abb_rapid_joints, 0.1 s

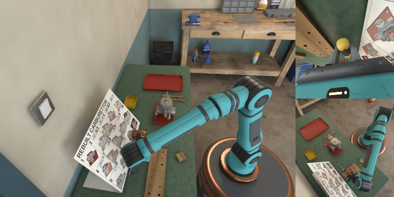R joints -45 15 94 -26 87 124, 606 415 35, 14 -48 -87, 96 28 0, 32. Camera 338 846 871, 33 -67 -66, -91 -41 -4
MoveAbsJ [-45.4,14.7,93.8,-25.8,87.4,124.2], vmax, fine, tool0;
g_MoveTo 32.4;

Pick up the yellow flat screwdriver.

MoveAbsJ [-46.5,8.0,96.9,-25.1,86.9,117.4], vmax, fine, tool0;
g_MoveTo 0.0;
